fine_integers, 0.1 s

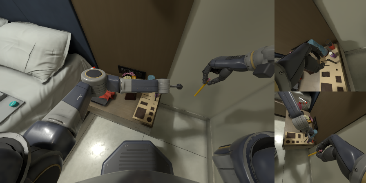R 388 -303 434, 0 0 -100, 82 57 0, 0, tips 15 37 124, 24 52 125, 7 51 125, -10 41 61, -22 40 56. L 520 -135 180, 3 2 -100, -100 1 -3, 18, tips 15 -30 124, 24 -64 125, 6 -64 125, -10 -40 66, -22 -39 59. Base. Head 0 54. Camera 105 -2 755, 58 0 -81, 0 -100 0
38830,-30340,43391,14552,27842,41,0,1472,3725,12438,2399,5188,12538,682,5112,12493,-975,4097,6140,-2169,4048,5554,52014,-13537,18027,-21898,22044,-164,1849,1530,-3013,12403,2401,-6372,12547,600,-6352,12529,-958,-4016,6582,-2169,-3946,5886,0,0,0,-11,9501

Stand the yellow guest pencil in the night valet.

39604,-29105,41721,14069,28102,46,0,1497,4137,12331,2317,4918,12443,661,4922,12407,-986,4023,6196,-2142,4048,5547,50768,-9785,21163,-21924,22052,-102,1840,1535,-3044,12403,2399,-6378,12545,597,-6415,12522,-960,-4028,6614,-2069,-3945,5986,-5,14,1,-18,9501
